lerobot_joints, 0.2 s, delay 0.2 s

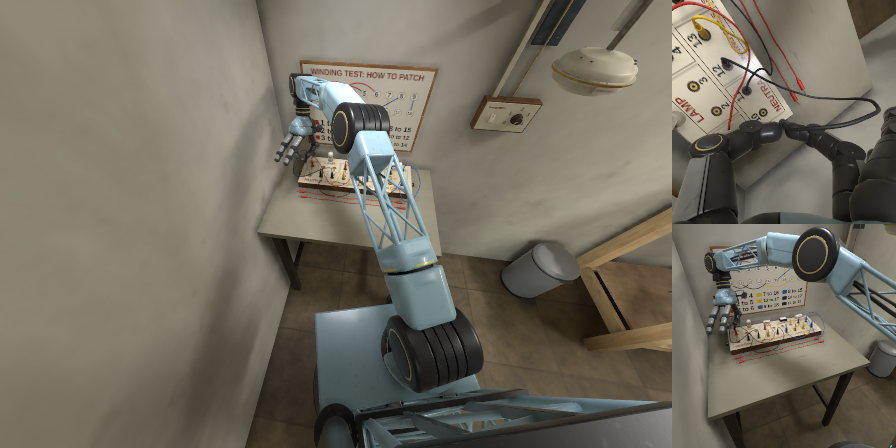R joints -8 63 16 43 -4 94 -112, 854 236 145, -35 7 -93, -59 75 28, 3, tips 0 -14 157, 30 125 156, 0 12 162, -30 126 155. Torso joints 445. Base. Camera 13 195 787, 58 -7 -81, -12 -99 0
{"j1.pos": -8.2, "j2.pos": 62.9, "j3.pos": 15.6, "j4.pos": 42.6, "j5.pos": -3.9, "j6.pos": 94.3, "j7.pos": -112.0, "grip.pos": 2, "thumb_x.pos": 0.0, "thumb_y.pos": -14.5, "thumb_z.pos": 157.0, "index_x.pos": 30.3, "index_y.pos": 124.9, "index_z.pos": 156.5, "middle_x.pos": 0.0, "middle_y.pos": 11.5, "middle_z.pos": 161.9, "ring_x.pos": -30.3, "ring_y.pos": 125.9, "ring_z.pos": 155.0, "t1.pos": 445.2, "forward.pos": 0.0, "left.pos": 0.0, "turn_left.pos": 0.0}

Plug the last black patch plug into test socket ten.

{"j1.pos": -16.2, "j2.pos": 72.4, "j3.pos": 4.1, "j4.pos": 27.0, "j5.pos": -9.3, "j6.pos": 100.5, "j7.pos": -112.2, "grip.pos": 0, "thumb_x.pos": 0.0, "thumb_y.pos": -0.1, "thumb_z.pos": 146.7, "index_x.pos": 30.3, "index_y.pos": 125.1, "index_z.pos": 156.2, "middle_x.pos": 0.0, "middle_y.pos": -11.9, "middle_z.pos": 145.8, "ring_x.pos": -30.3, "ring_y.pos": 126.0, "ring_z.pos": 154.9, "t1.pos": 444.1, "forward.pos": 0.0, "left.pos": 0.0, "turn_left.pos": 0.0}
